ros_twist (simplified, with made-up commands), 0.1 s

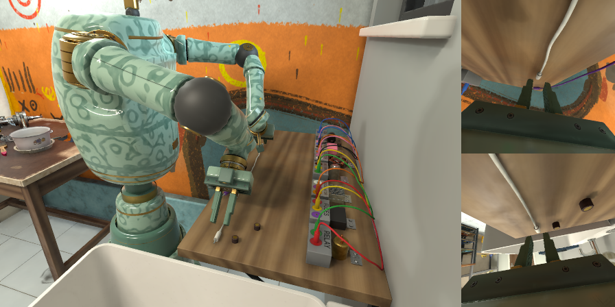R 341 -300 38, -15 -73 -67, 98 -20 0, 22. L 440 230 38, 12 73 -67, -99 16 0, 22. Base. Camera 415 -810 433, -9 91 -40, 100 10 0

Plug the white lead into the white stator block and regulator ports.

right_twist: {linear: {x: -0.005, y: -0.031, z: -0.052}, angular: {x: 0.00, y: 0.00, z: 0.00}}
right_gripper: {position: 0.022}
left_twist: {linear: {x: 0.005, y: 0.030, z: -0.049}, angular: {x: 0.00, y: 0.00, z: 0.00}}
left_gripper: {position: 0.022}
cmd_vel: {linear: {x: 0.000, y: 0.000}, angular: {z: 0.00}}
